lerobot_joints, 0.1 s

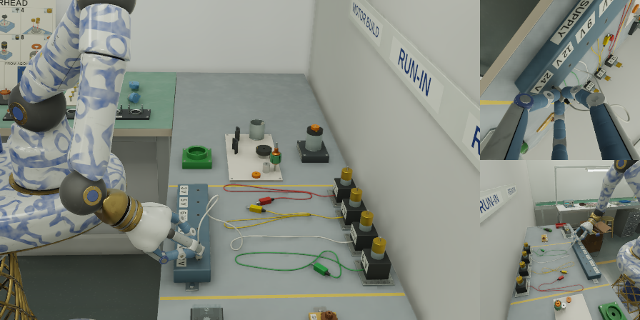R joints 47 36 -38 131 87 69 -154, 305 -316 62, 74 8 -66, 66 1 75, 7, tips 0 -8 145, 12 5 146, -12 6 147. Torso joints 506. Base. Camera 87 -1161 734, 30 82 -48, 95 -32 4
{"j1.pos": 46.8, "j2.pos": 35.8, "j3.pos": -37.9, "j4.pos": 130.9, "j5.pos": 86.6, "j6.pos": 69.4, "j7.pos": -154.2, "grip.pos": 5, "thumb_x.pos": 0.0, "thumb_y.pos": -8.4, "thumb_z.pos": 144.8, "index_x.pos": 12.0, "index_y.pos": 4.7, "index_z.pos": 146.2, "middle_x.pos": -12.0, "middle_y.pos": 5.7, "middle_z.pos": 146.6, "t1.pos": 506.2, "forward.pos": 0.0, "left.pos": 0.0, "turn_left.pos": 0.0}

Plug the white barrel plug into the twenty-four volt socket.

{"j1.pos": 46.5, "j2.pos": 35.9, "j3.pos": -37.8, "j4.pos": 131.0, "j5.pos": 87.1, "j6.pos": 68.8, "j7.pos": -154.4, "grip.pos": 0, "thumb_x.pos": 0.0, "thumb_y.pos": 0.6, "thumb_z.pos": 139.8, "index_x.pos": -5.0, "index_y.pos": -2.3, "index_z.pos": 136.2, "middle_x.pos": 6.0, "middle_y.pos": -3.3, "middle_z.pos": 135.6, "t1.pos": 506.1, "forward.pos": 0.0, "left.pos": 0.0, "turn_left.pos": 0.0}
